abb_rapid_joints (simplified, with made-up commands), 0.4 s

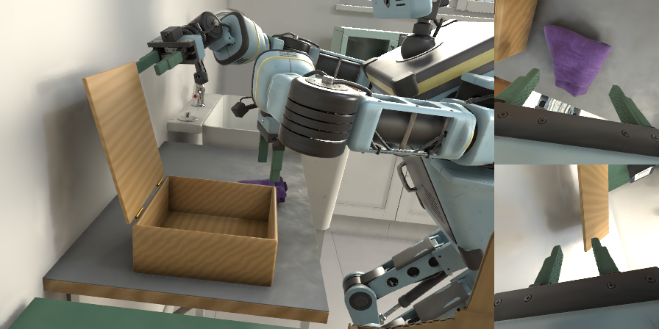R joints 132 5 -86 55 -54 34 -26, 695 147 288, 34 88 -33, -91 40 11, 45. L joints 128 29 -88 114 -84 92 -80, 439 86 86, 0 0 -100, 26 -97 0, 109. Torso joints 318. Base. Camera 449 946 404, 4 -94 -35, -99 -8 9
T_ROB_R: MoveAbsJ [131.8,4.8,-85.5,54.7,-54.1,33.8,-26.4], v10, fine, tool0;
T_ROB_R: g_MoveTo 45.3;
T_ROB_L: MoveAbsJ [128.1,29.4,-88.2,114.2,-84.2,92.0,-80.2], v10, fine, tool0;
T_ROB_L: g_MoveTo 108.5;
Set_torso [318.4];
Set_base [0.0,0.0,0.0];

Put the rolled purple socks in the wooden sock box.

T_ROB_R: MoveAbsJ [131.8,4.8,-85.5,54.7,-54.1,33.9,-26.5], v10, fine, tool0;
T_ROB_L: MoveAbsJ [122.7,29.8,-91.8,114.3,-91.0,88.3,-79.1], v150, fine, tool0;
Set_base [0.1,0.0,0.0];
